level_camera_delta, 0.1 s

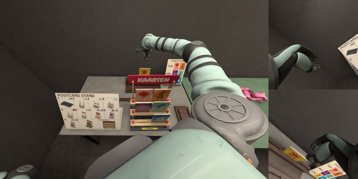R 98 430 679, 5 100 -8, 10 8 99, 24, tips 12 21 105, 17 57 105, 4 57 106. L -570 298 64, -12 86 49, 21 51 -84, 20, tips 12 -23 105, 20 -56 106, 5 -56 106. Base. Head -30 50. Camera 739, 0 77 64, 100 0 0

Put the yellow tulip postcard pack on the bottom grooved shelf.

R503546504507493505499t500500500i500500500m500499500 L500500500500500500499t500500500i500499500 B500500500
